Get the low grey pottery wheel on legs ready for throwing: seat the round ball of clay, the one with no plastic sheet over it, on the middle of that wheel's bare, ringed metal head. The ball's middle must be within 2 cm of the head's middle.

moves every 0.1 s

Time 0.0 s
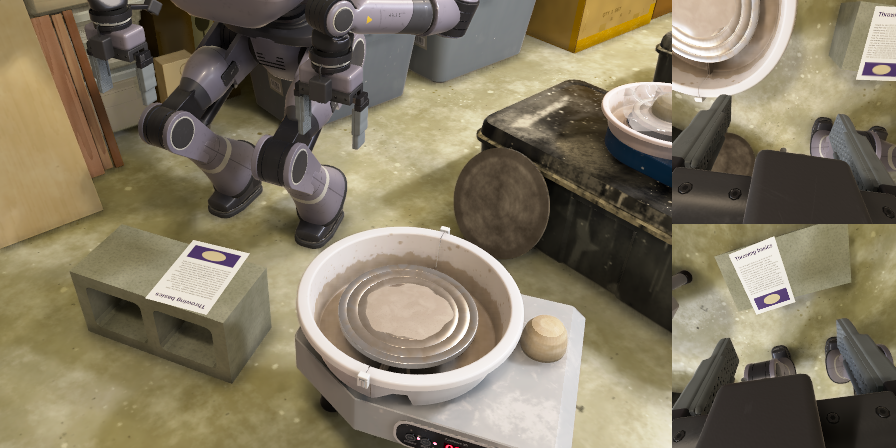C538 R397642534500600499411500546094e356601591 L492647507500600499411500546094e544609554

L500500500500500500460
L506504502499500501460
L515509504497499502460
L525515507495499503500
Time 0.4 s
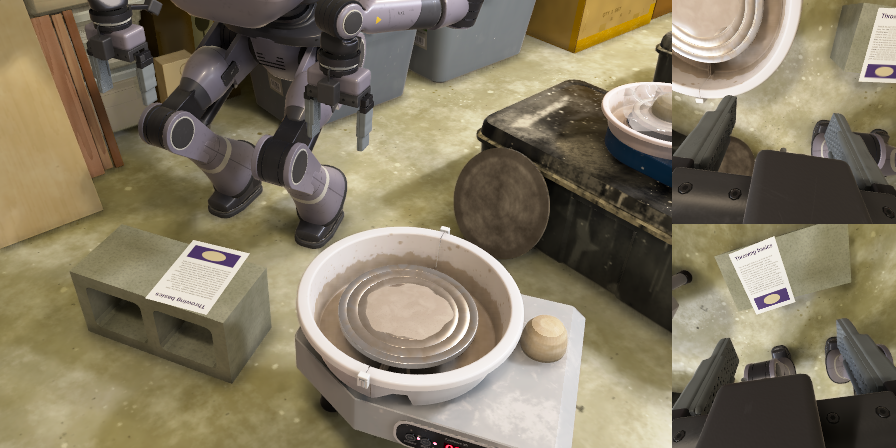C538 R397642534500600499411500546094e356601591 L496650508498600496411500545070e548606557

L532519510493499503460
L537521512492500503484
L539522512492500504500e507421525
L542523512491499505500
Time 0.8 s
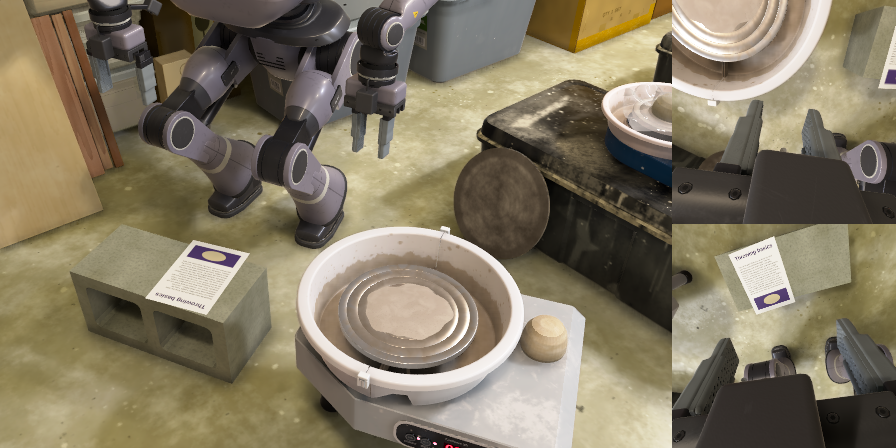C538 R397642534500600499411500546094e356601591 L511659513494599486411501545039e556576569

L543524512491498506500
L543524512491499505500
L543524512490499505500
L542523513491499504500
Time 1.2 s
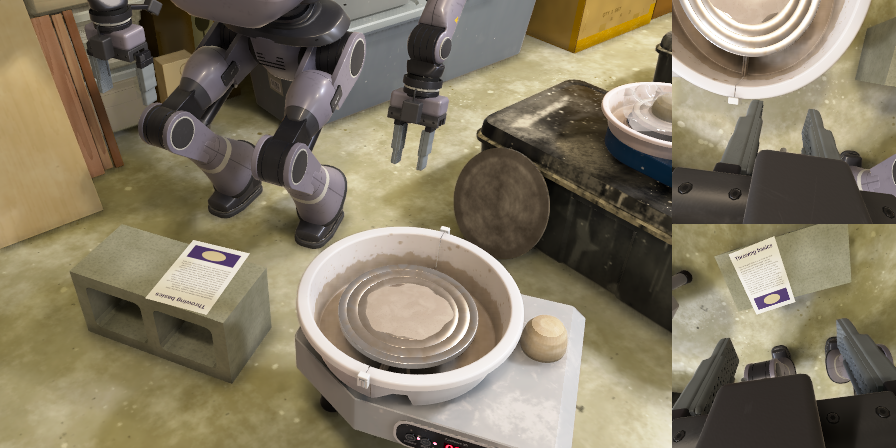C538 R397642534500600499411500546094e356601591 L526668518488596474410500544039e556563576

L541523513491499504500
L538522511492499504500
L532520509493499503500
L527519507494500502500e514525521
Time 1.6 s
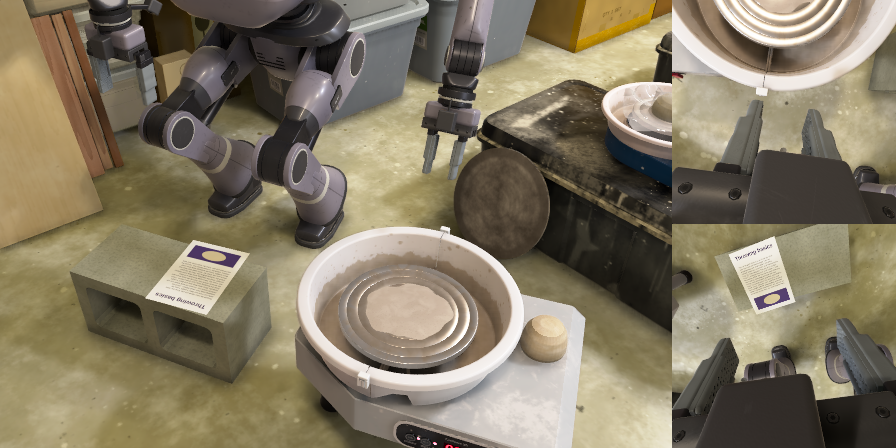C538 R397642534500600499411500546094e356601591 L543678523483591461409500542039e560568583

L524521506495500502500e513528521
L519524502496500502500e511533517
L512526497497500502500
L503524494
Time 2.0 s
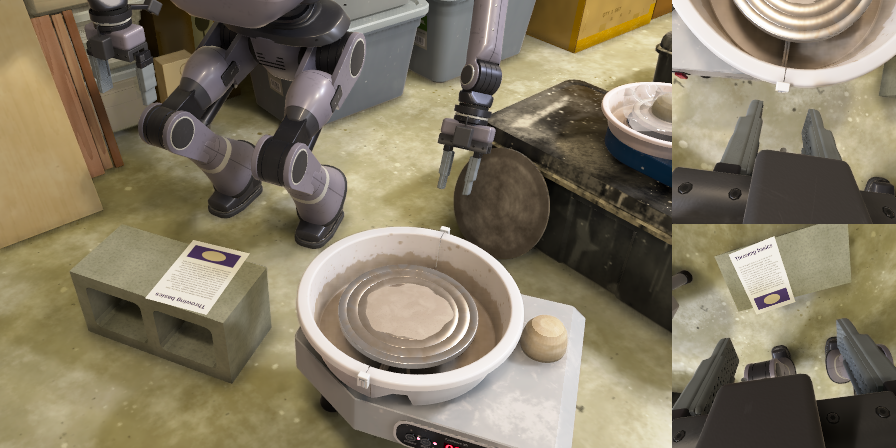C538 R397642534500600499411500546094e356601591 L550688523480588456409500541039e564581590

L499518493
L499509496
hold
hold
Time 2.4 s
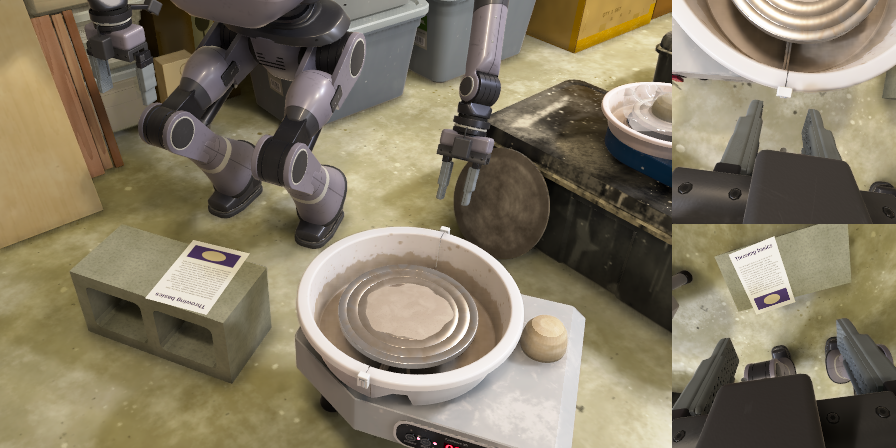C538 R397642534500600499411500546094e356601591 L550692521480588456409500541039e564585588

L499503498503500498500
L497509495505500497500
L495515493508501496500
L495517492509500496500
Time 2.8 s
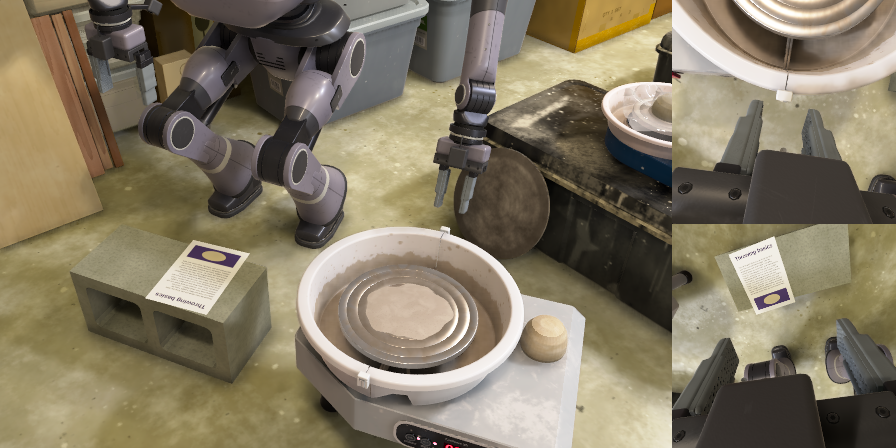C538 R397642534500600499411500546094e356601591 L548696519484592464409500542039e562584579

L494519493508500497500
L495519493505499498500
L497515494502500498500
L499511496501500499500
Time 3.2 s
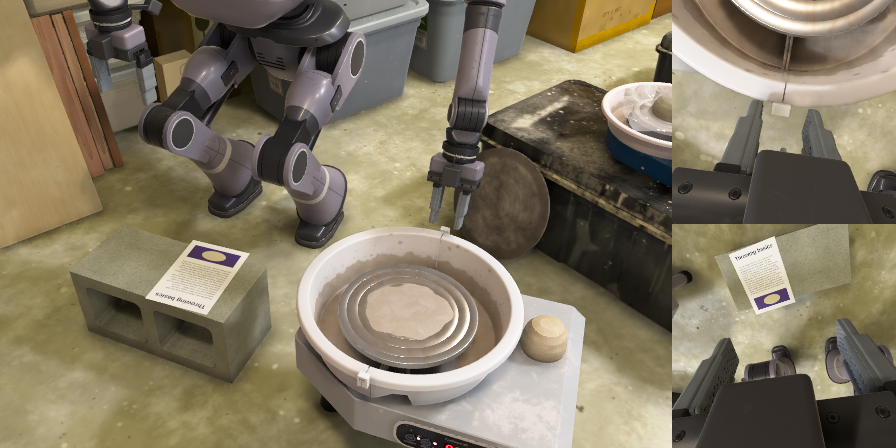C538 R397642534500600499411500546094e356601591 L546703517487595470409500542039e559589571

L499506497
hold
L500500500
L500500500500500500461
hold
L500500500
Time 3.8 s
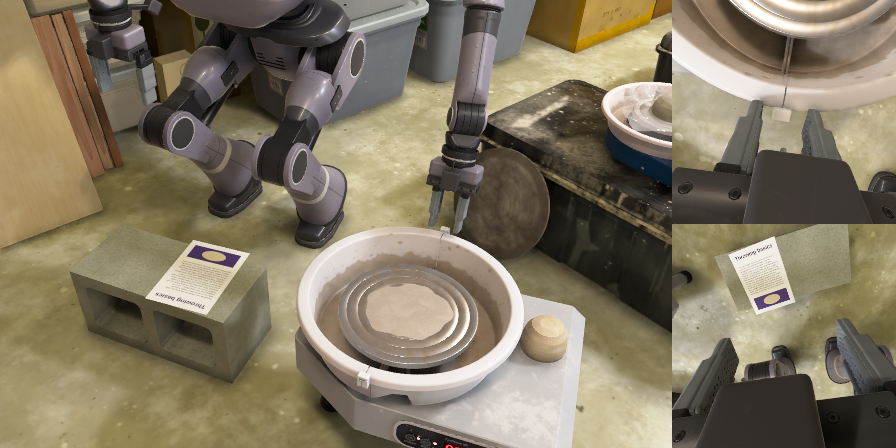C538 R397642534500600499411500546094e356601591 L546704516486595471409500541039e558591570

hold
hold
hold
hold
hold
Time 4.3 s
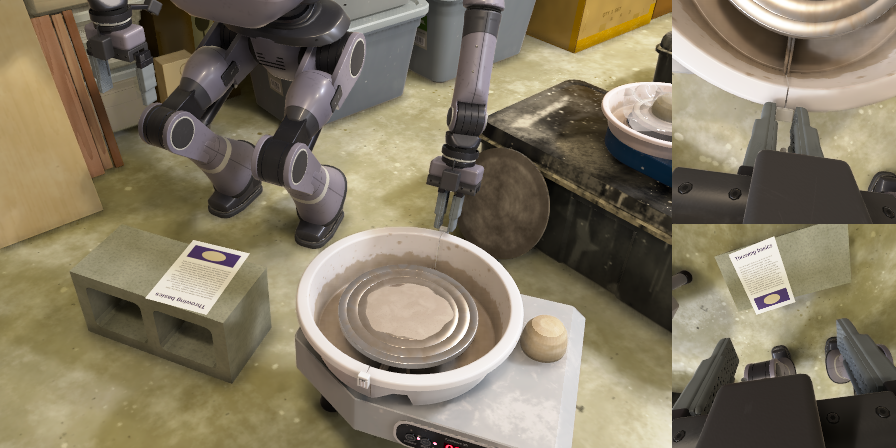C538 R397642534500600499411500546094e356601591 L546704516486595470409500542016e558591570

L494500503500496500500
L488500505500493500500
L483500506500490500500
L482501505500490500500
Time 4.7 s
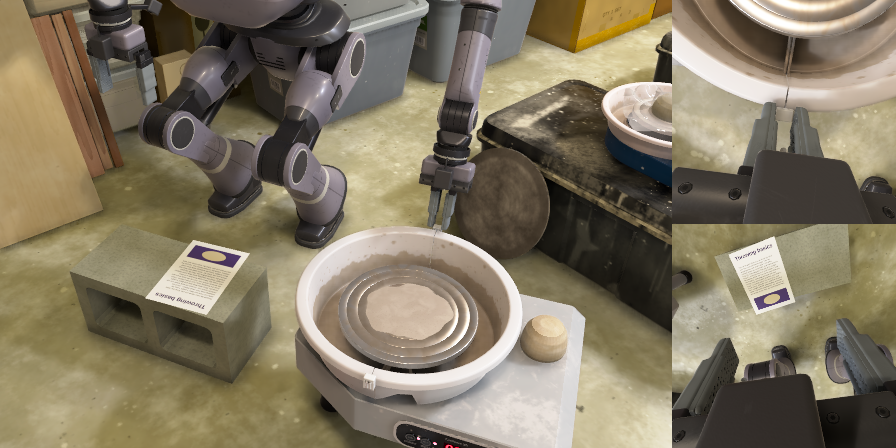C538 R397642534500600499411500546094e356601591 L542704518489595470406500534016e558590570

L482501505500489500500
L480501505500488500500
L475501506500486500500
L470501505500483500500
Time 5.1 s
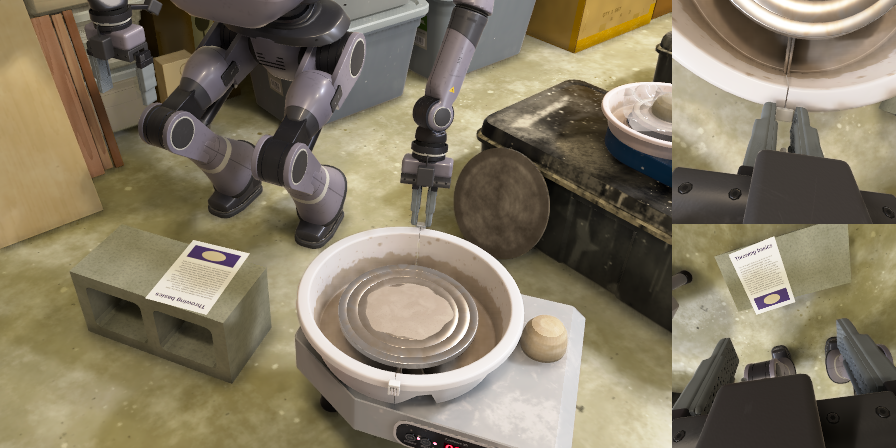C538 R397642534500600499411500546094e356601591 L534704520495595468401500517016e558591569

L468501503500482500500
L468501500500481500500
L469501499500482500500
L469501497500482500500
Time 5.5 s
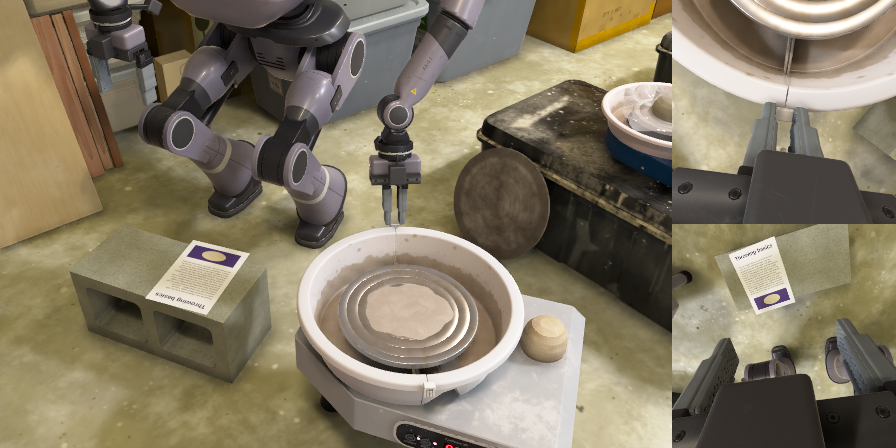C538 R397642534500600499411500546094e356601591 L521704520503595468401500490016e555596565

L469501494500482500500
L468501492500482500500
L469501490500482500500
L470501489500482500500
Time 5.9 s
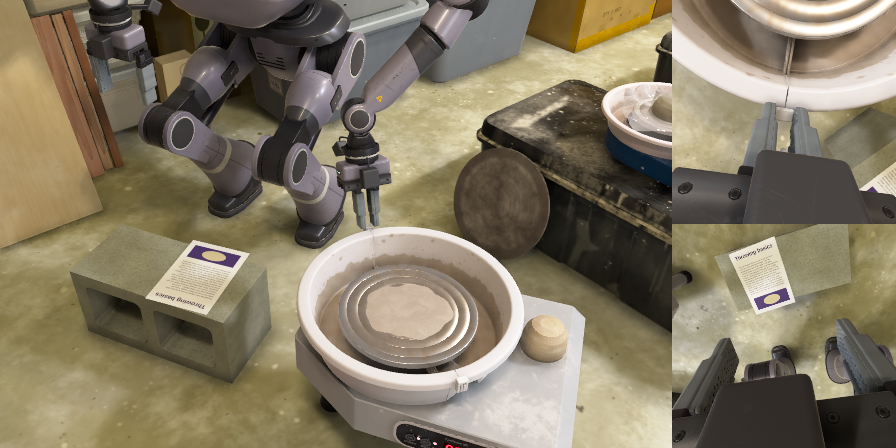C538 R397642534500600499411500546094e356601591 L507704517512595470407500464016e549604558

L471501487500482500500
L472501484500482500500
L473501482500482500500
L474501481500482499500
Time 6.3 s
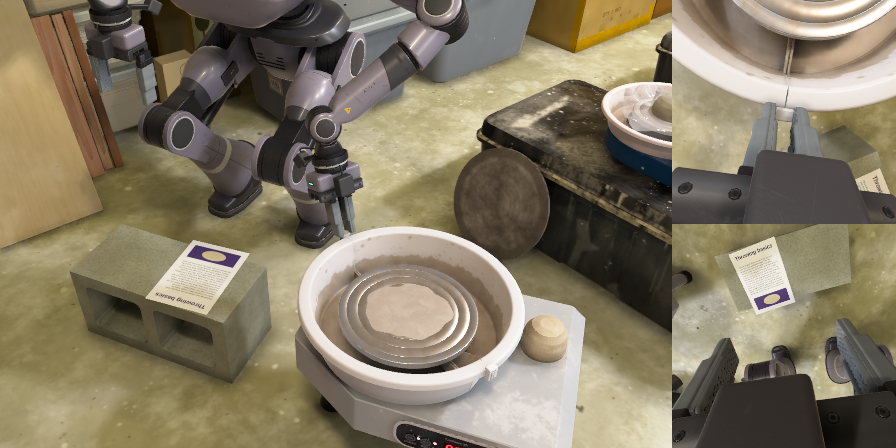C538 R397642534500600499411500546094e356601591 L496704511519595474419500441016e539611551

L475501479500482499500
L477501478500483500500e470512484
L480501477500483500500e470510485
L482502477499484499500e470509487
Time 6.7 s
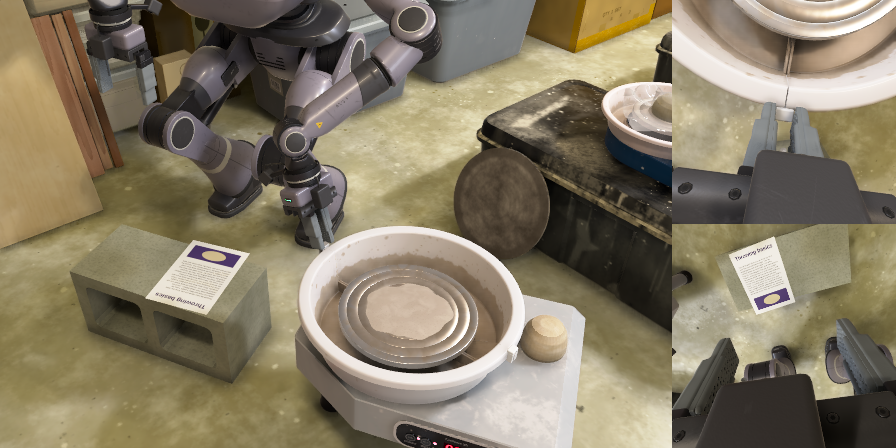C538 R397642534500600499411500546094e356601591 L486704501525595480438500422016e527617544

L486502481500486499500
L490500486500490500500
L496497493
L500493497
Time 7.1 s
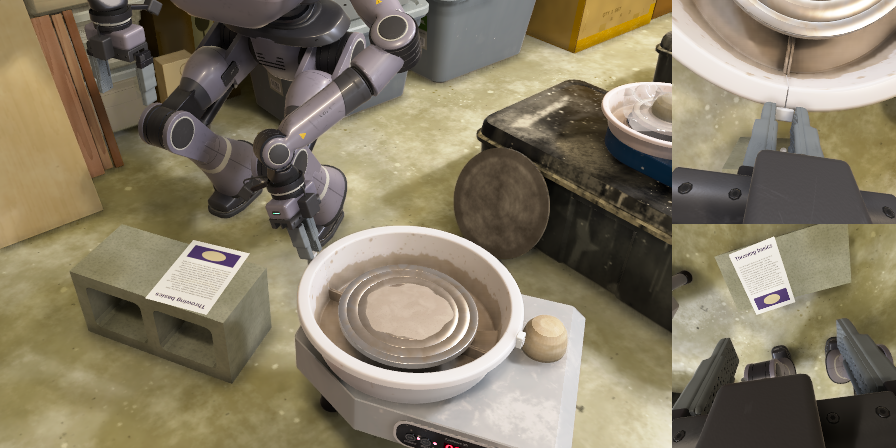C538 R397642534500600499411500546094e356601591 L482703496528595484450500413016e520619541

L501489499
L500486499
L500480499
L500476498
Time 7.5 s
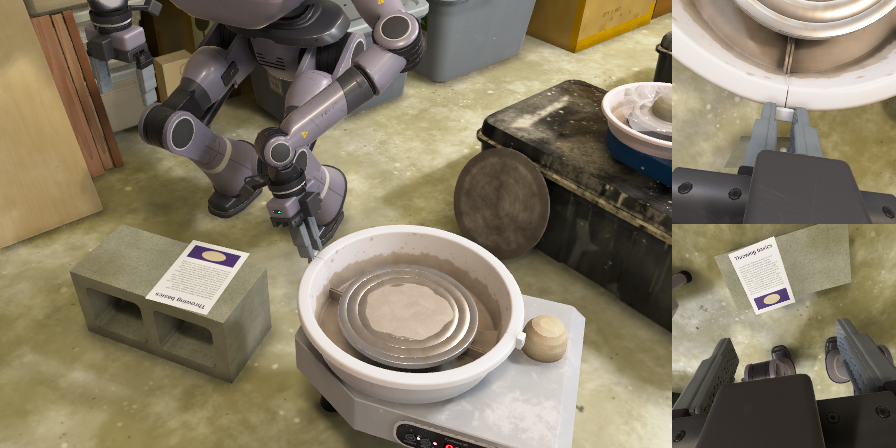C538 R397642534500600500411500546094e356601591 L482701495527595484450500413016e521618541

hold
hold
hold
hold
hold
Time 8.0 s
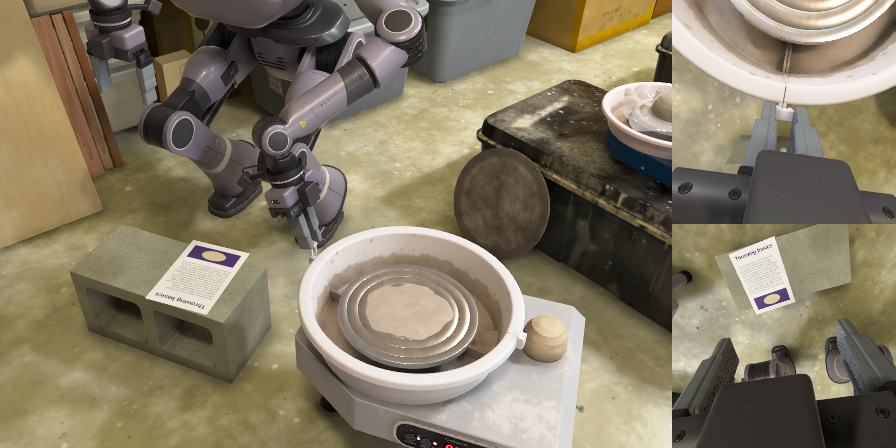C538 R397642534500600499411500546094e356601591 L482697495528595484450500413016e522616541

hold
L499500500e501509505
Le502517509
Le502520511
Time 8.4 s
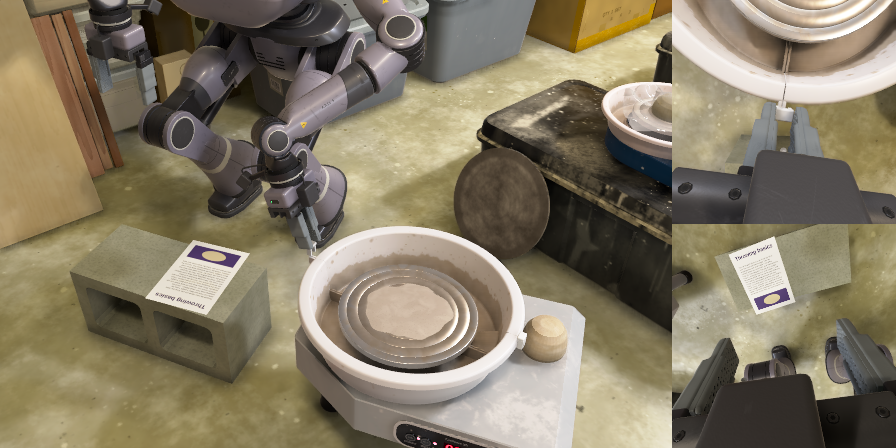C538 R397642534500600499411500546094e356601591 L482697495528595484450500413016e522620542

Le501519511
Le499519511
Le498519511
L500500500e497520512
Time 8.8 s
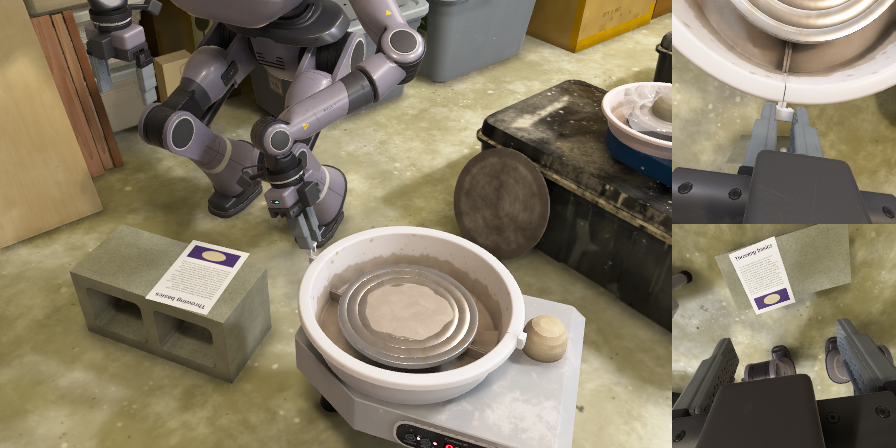C538 R397642534500600499411500546094e356601591 L482697495528595484450500413016e522628547

Le496520512
Le494520513
Le493521514
L499500500e491520514
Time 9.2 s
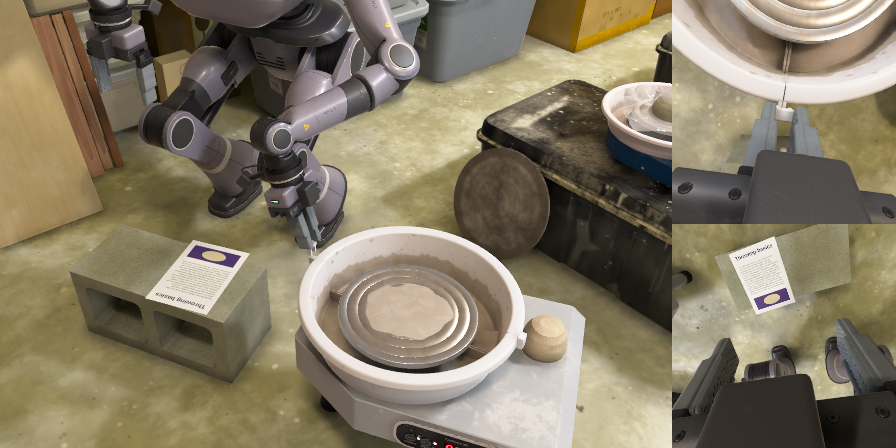C538 R397642534500600499411500546094e356601591 L482697495528595484450500413016e520636552

Le489520514
L500500500e490516512
hold
hold
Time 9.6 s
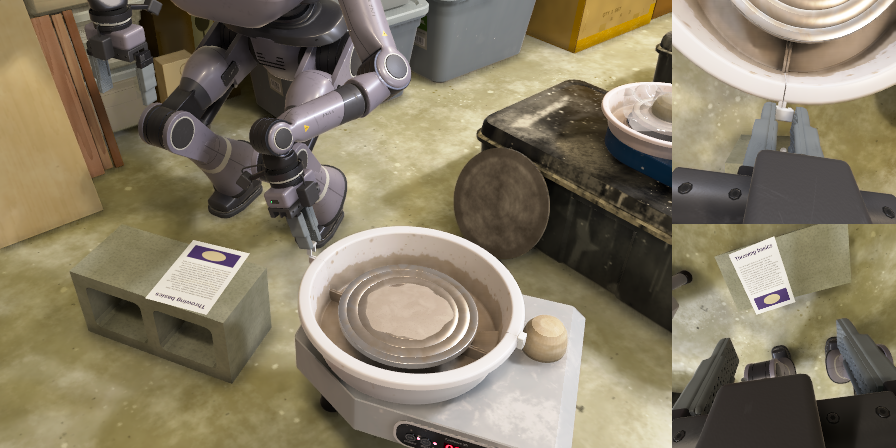C538 R397642534500600499411500546094e356601591 L482697495528595484450500413016e516642557

hold
L509500495
L518501489
L527502484
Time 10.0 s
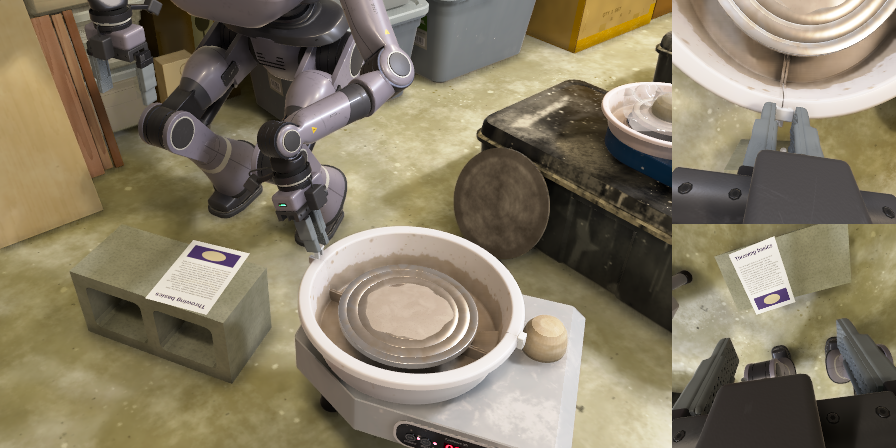C538 R397642534500600499411500546094e356601591 L487697493528595484450500413016e518642557

L530503482
L531505482
L527509484
L523515486
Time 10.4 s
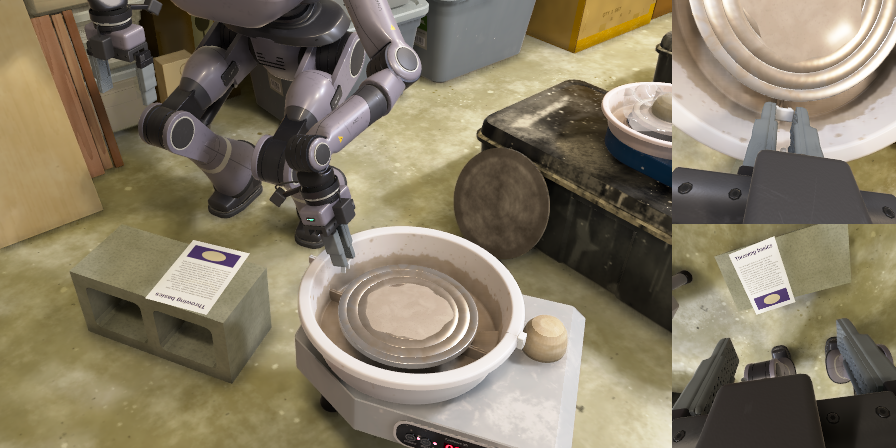C538 R397642534500600499411500546094e356601591 L499700486528595484450500413016e521639556

L518519489
L513519492
L509515495
L504511497
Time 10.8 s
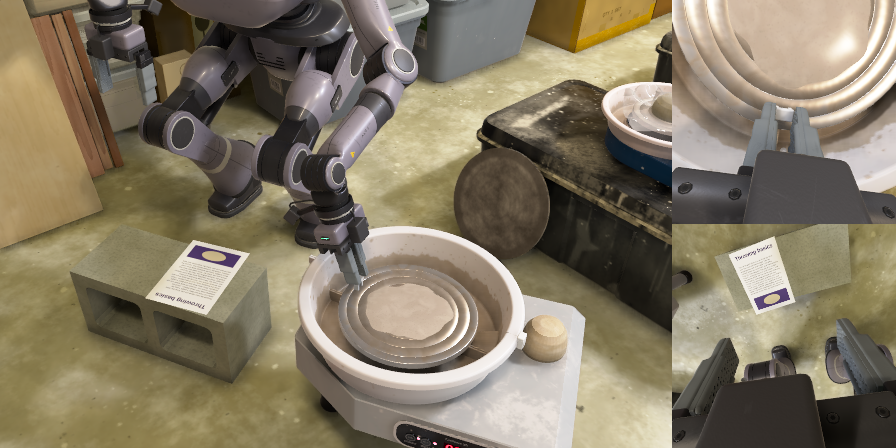C538 R397642534500600499411500546094e356601591 L504708483528595484450500413016e519639555

L501507499
L500504500
hold
hold
L500500500
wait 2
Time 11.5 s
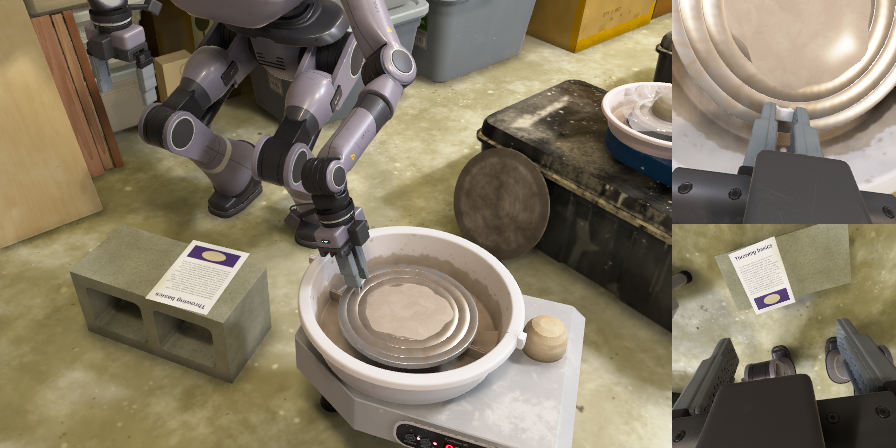C538 R397642534500600499411500546094e356601591 L504708482528595484450500413016e518640555

hold
L500501500500500500540
hold
hold
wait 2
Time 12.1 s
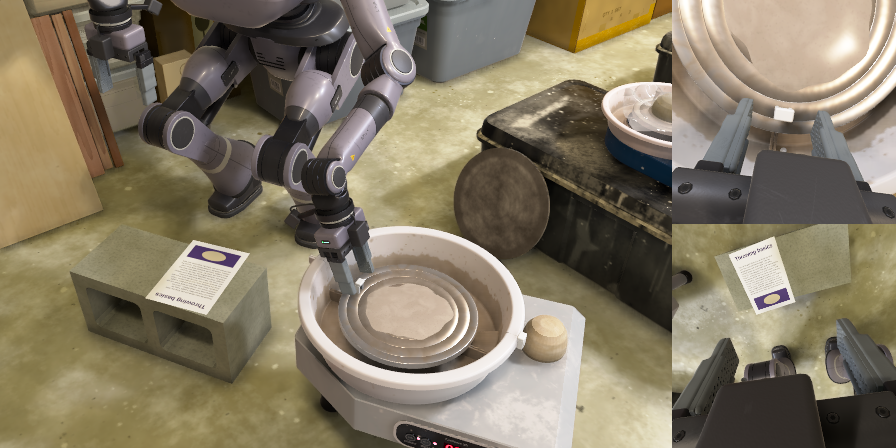C538 R397642534500600499411500546094e356601591 L504709482528595484450500413056e518640555

hold
L500499500
L499490501
L498478503
L500471507498499501500
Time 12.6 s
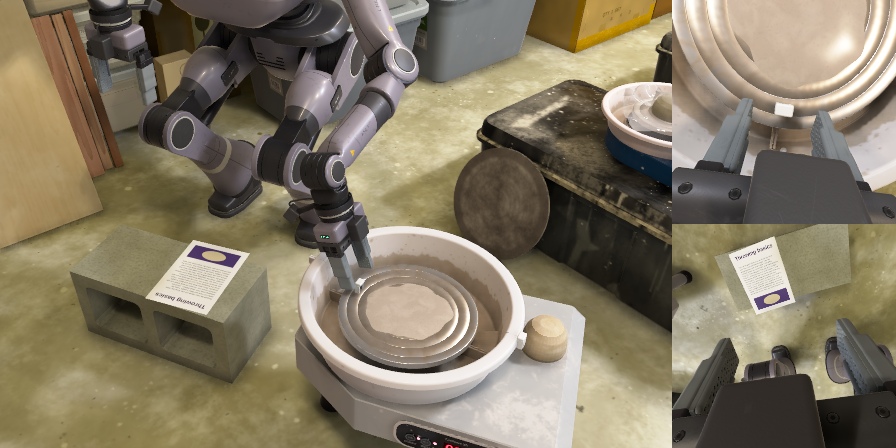C538 R397642534500600499411500546094e356601591 L504704483528595484450500413056e520639555

L503470511496497503500
L510479518493495507500
L515490523489493510500
L519498528487492511500
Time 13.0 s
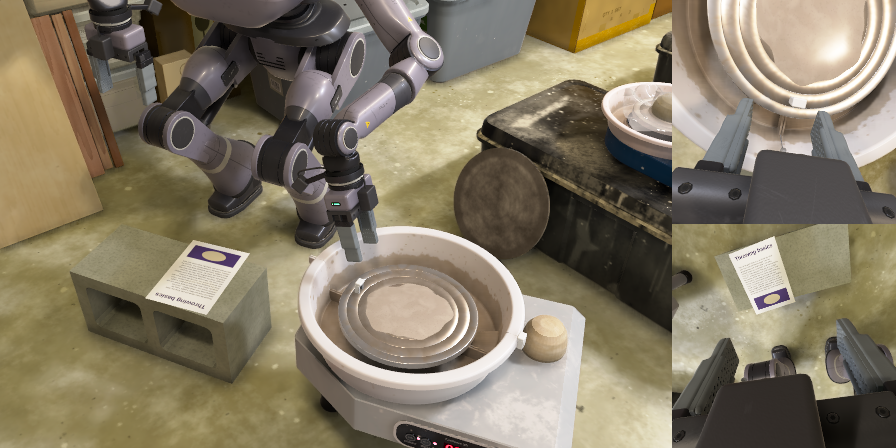C538 R397642534500600499411500546094e356601591 L507695490521595475456486411056e534637564

L519499529487492511500
L520499529487492511500
L520500529487493512500
L520500529487493512500
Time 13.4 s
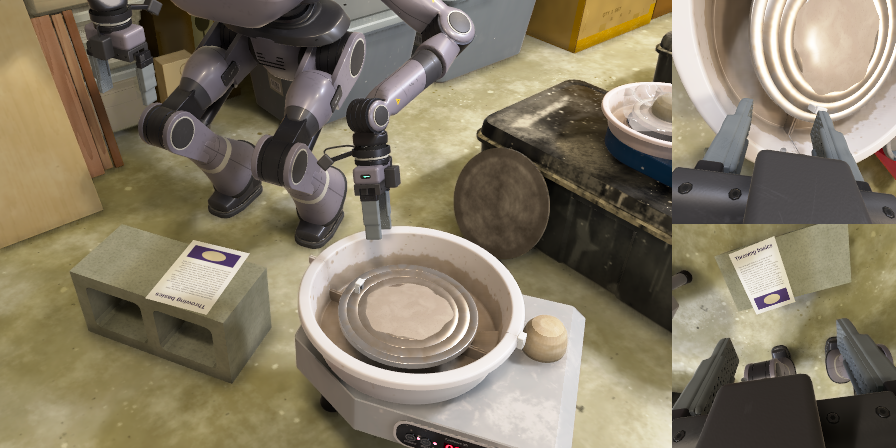C538 R397642534500600499411500546094e356601591 L515695502509590458470462412056e550630583

L520500529488492511500e519491553
L521499530488492511500e511496558
L522499529487492511500e503499562
L520503525488493510500e496502556
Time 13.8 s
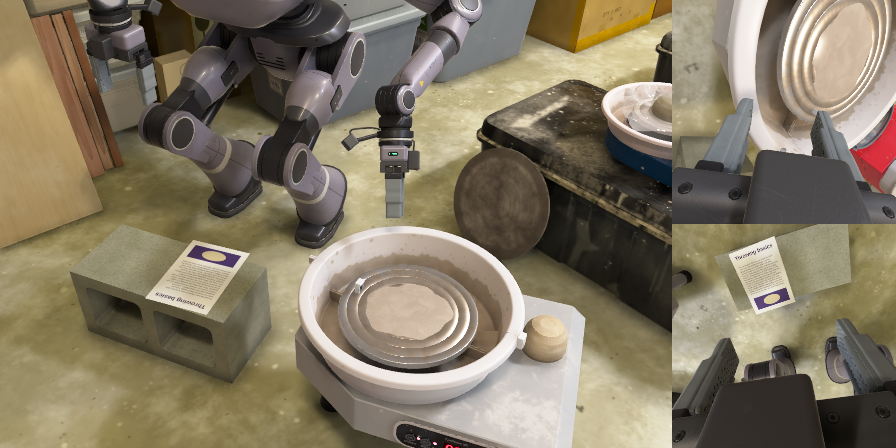C538 R397642534500600499411500546094e356601591 L523694513500582442487443419056e555628606

L517509519490494508500e491506544
L510519509493496505500e489512523
L505529499
L500532490
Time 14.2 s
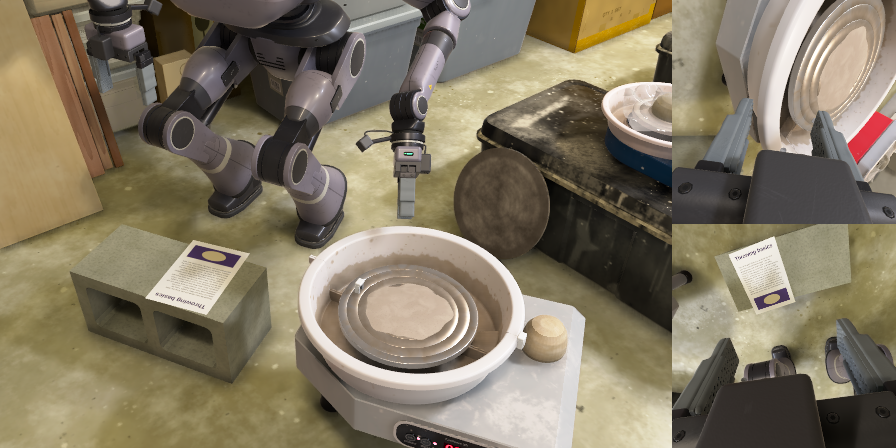C538 R397642534500600499411500546094e356601591 L528701518498575434497434425056e551632617

L499529485
L499523484
L499518486
L499510491
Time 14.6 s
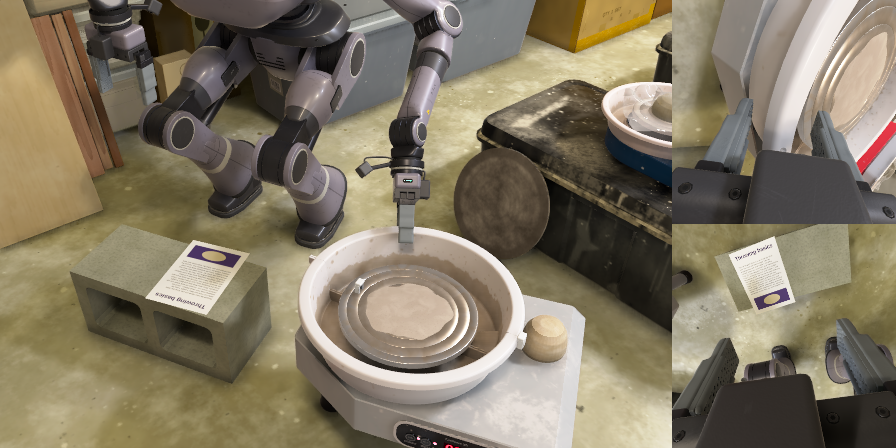C538 R397642534500600499411500546094e356601591 L528711512498575434497434425056e547639611

L500504496
hold
L500500500500499500460
L500500500500499500460
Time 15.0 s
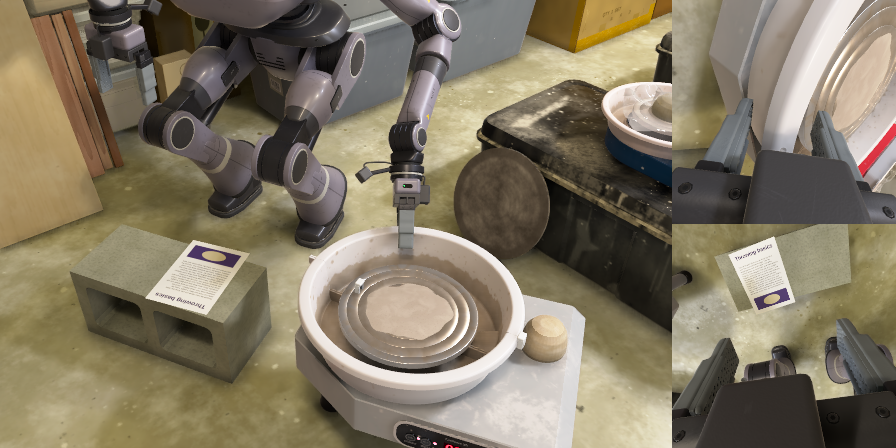C538 R397642534500600499411500546094e356601591 L528712510498575434497434425056e547640610

L500500500500500500460
hold
hold
L500500500500500500462
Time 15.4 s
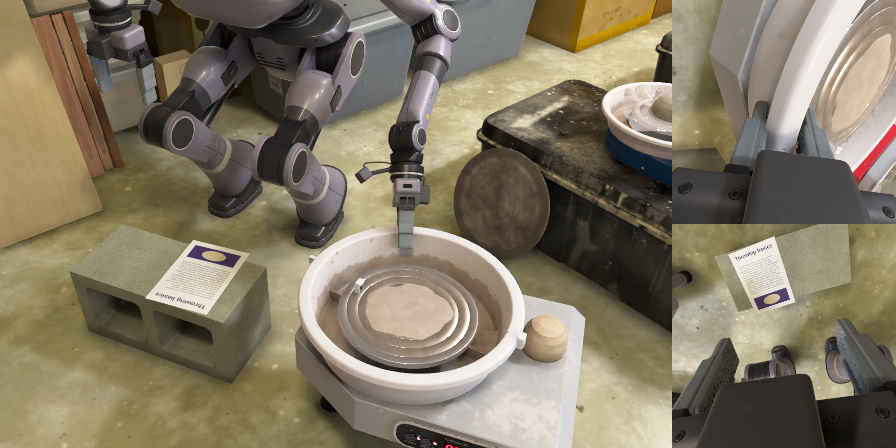C538 R397642534500600499411500546094e356601591 L527713510498575434497434425030e546640610

hold
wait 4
L505499504500502500500
L510499508500505500500
L515499512500507500500
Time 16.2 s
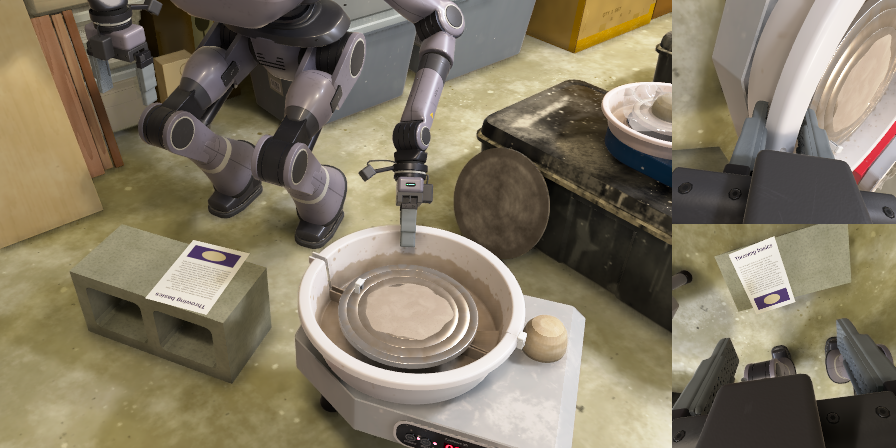C538 R397642534500600499411500546094e356601591 L529712512496575434495434425030e549637610

L517500514500508500500
L518500517500509500500
L516500519500510500500
L513499522500508500500
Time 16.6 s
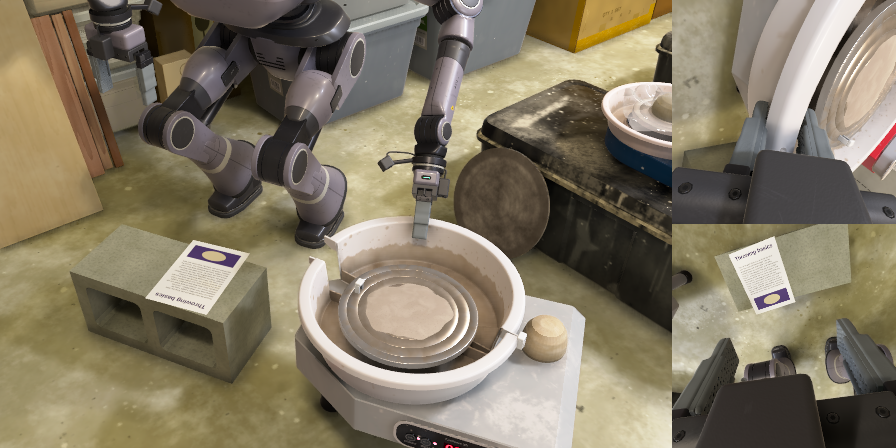C538 R397642534500600499411500546094e356601591 L536712519487575435485434427030e557624608

L510499526500505500500
L506499529500500500500
L505498532500497500500
L503496535501495499500
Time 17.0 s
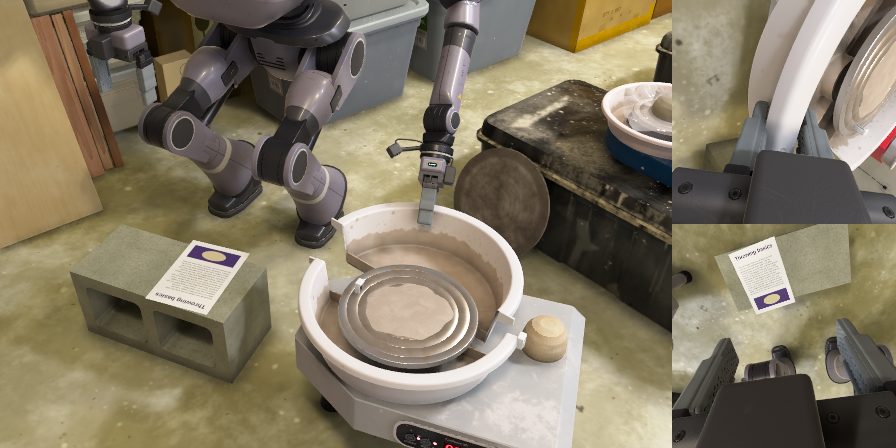C538 R397642534500600499411500546094e356601591 L539712529485575436482434427030e559620616

L503492534502495498500
L503485529504495496500e491493537
L503479520505497494500e485500538
L501472510507500494500e484504531
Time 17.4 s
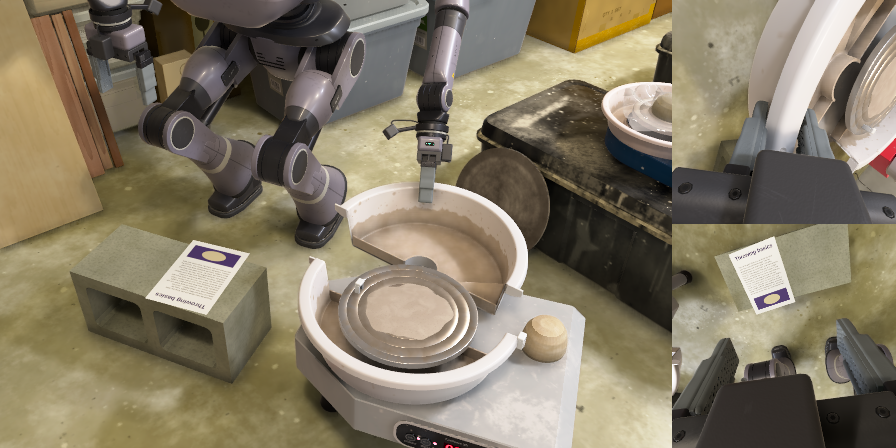C538 R397642534500600499411500546094e356601591 L540707543494580440485440421030e554618632

L500466503509502493500e489503520
L500462498509502492500e496499508
L503464496508503491500e500499501
L511469494507505490500e504497494
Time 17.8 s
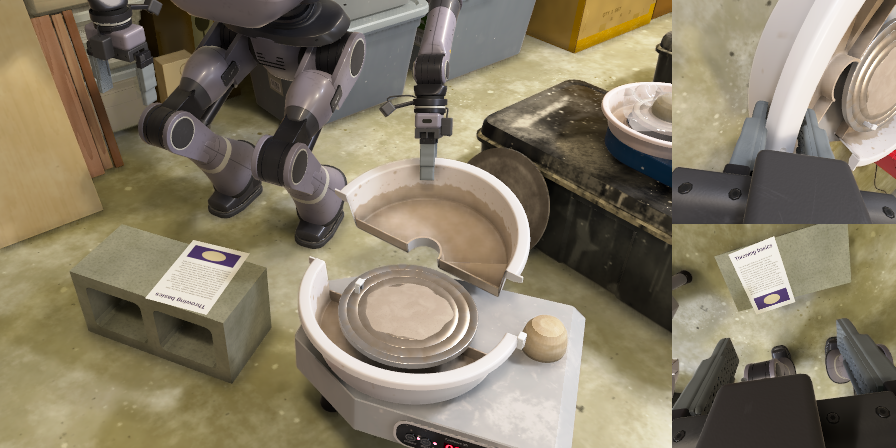C538 R397642534500600499411500546094e356601591 L541692544501588453477454414030e552618636

L519475491507508490500e507497489
L527482489506511489500e507498487
L533486487505512488500e505502487
L536488487505513487500e503505488
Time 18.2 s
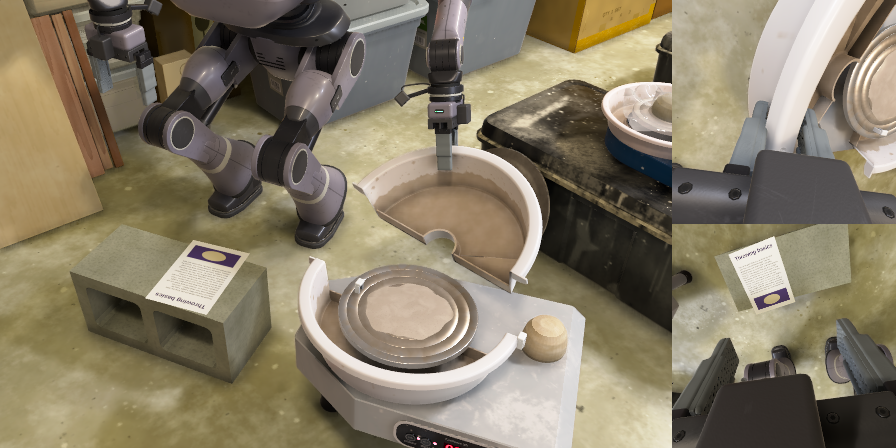C538 R397642534500600499411500546094e356601591 L551684540509592462458468415030e555617631

L536488487505513487500e501508488
L536487487505513487500e501509487
L537487488505513487500e500509487
L537487487505513487500e500509486
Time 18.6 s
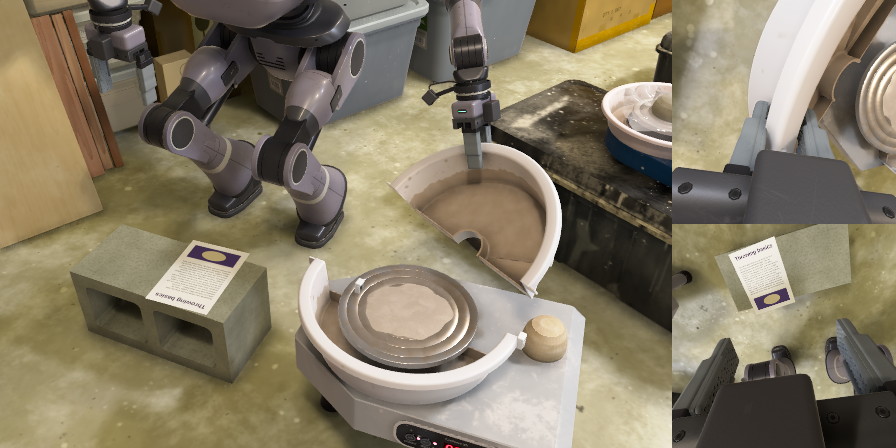C538 R397642534500600499411500546094e356601591 L566679535518593467438485423030e556620625

L537487487505513488500e500509485
L535487486505514488500e500510484
L535487486505514487500e499510483
L532487483504513487500e499509480
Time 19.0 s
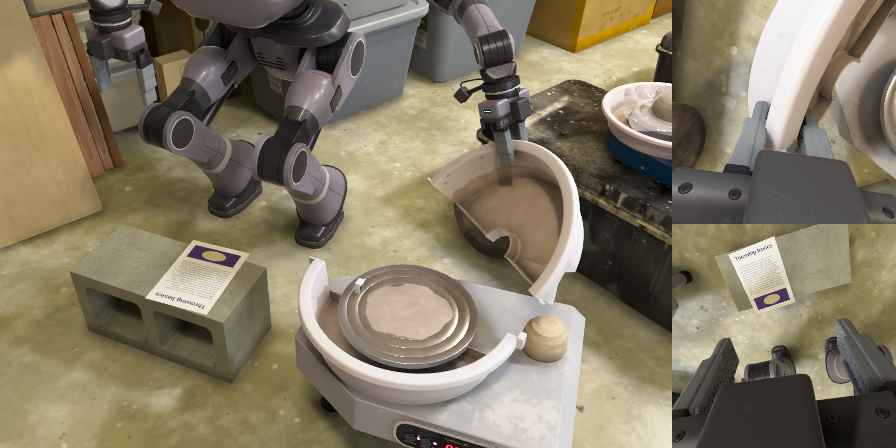C538 R397642534500600499411500546094e356601591 L581674530528592471423504437030e556624617

L529488480504513487500e499508478
L525488477505513488500e501504475
L522489475505513488500
L521489473505514487500
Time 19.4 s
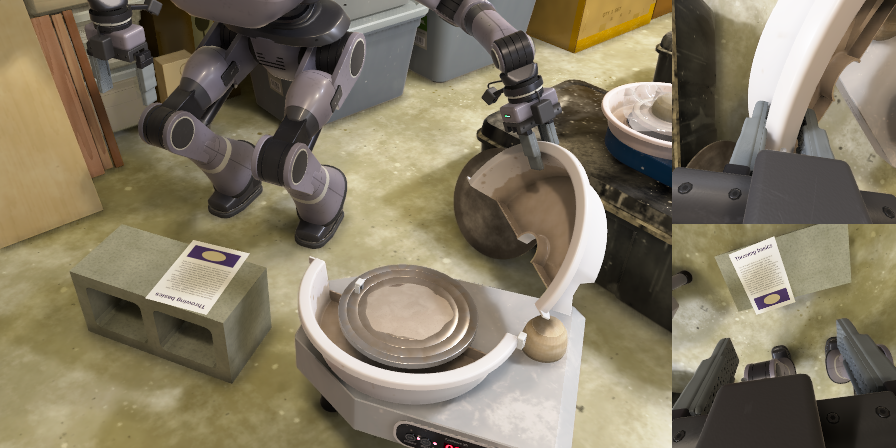C538 R397642534500600499411500546094e356601591 L593669521538588472414522453030e557624607

L521489473505514487500
L521489474505513488500
L520489473505513488500
L517490473505513488500
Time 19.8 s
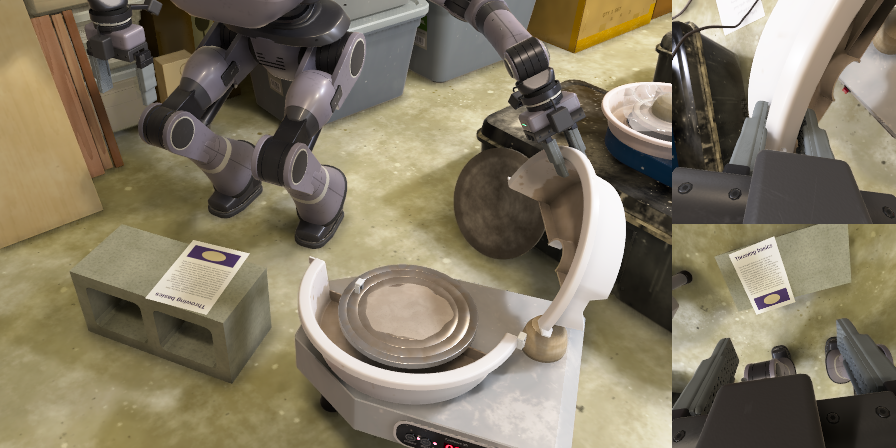C538 R397642534500600499411500546094e356601591 L602665509548583471413541473030e560617596

L514491474505513488500
L510493477505513488500
L507495479504513489500
L504497482504511490500
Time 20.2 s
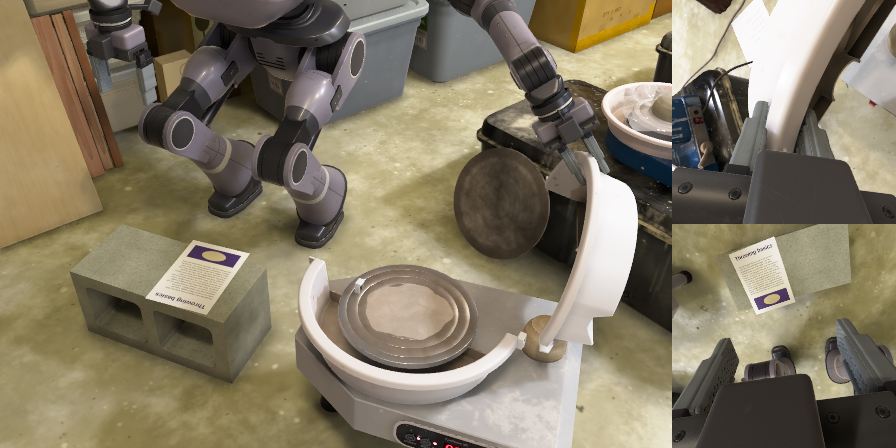C538 R397642534500600499411500546094e356601591 L607662499556577468418557494030e561612587

L502498486503509492500
L501498492
L500499498
hold
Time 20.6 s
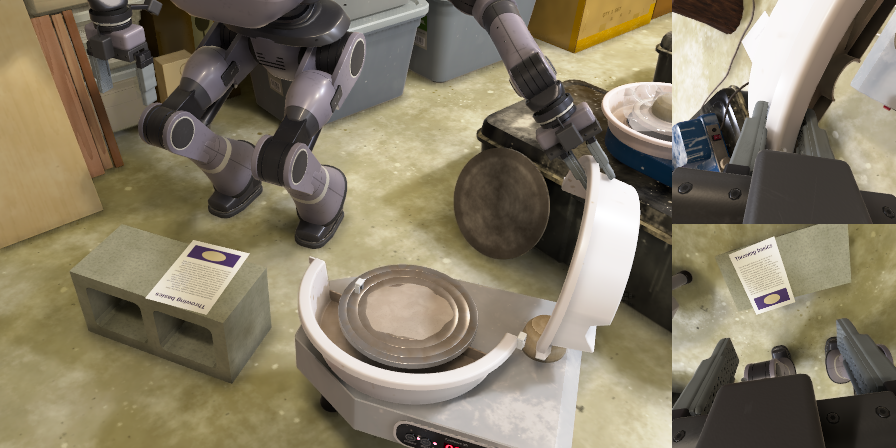C538 R397642534500600499411500546094e356601591 L607662496559574466422563502030e561610584

hold
L501506501499501499500
L501513501e500500500
L502520502499501498500
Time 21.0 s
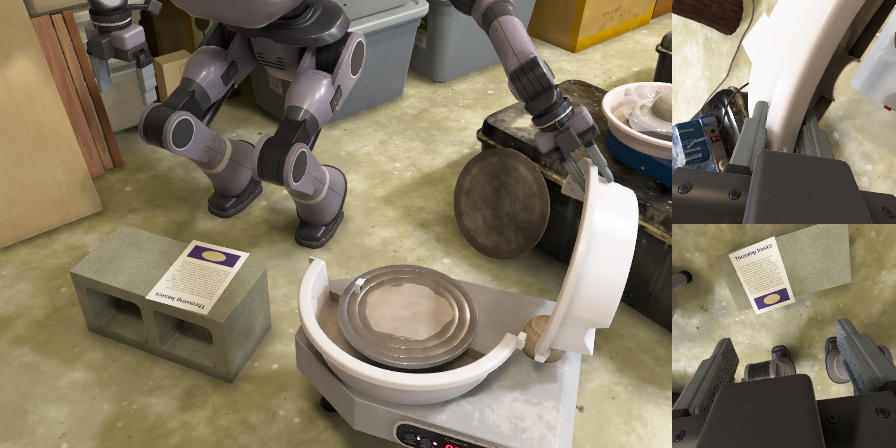C538 R397642534500600499411500546094e356601591 L607665496559573465423564502030e561610585

L501522501499502498500
L501521504
L501516507
L501509512
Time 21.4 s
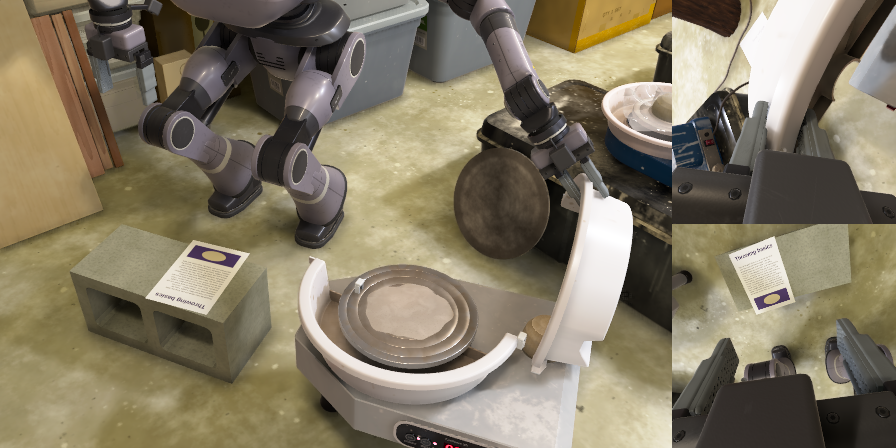C538 R397642534500600499411500546094e356601591 L608673497560572464424565503030e560612585

L502505516
L503501519
L503501521
L504500524e500511524
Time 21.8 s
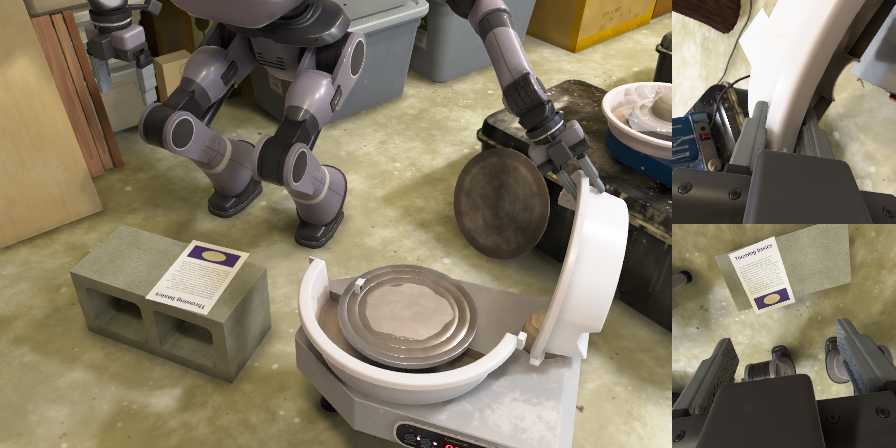C538 R397642534500600499411500546094e356601591 L609675504559571462424565502030e561615593

L504499524e497516524
L504500524e495516524
L503499523e497510522
L503499523e496510521
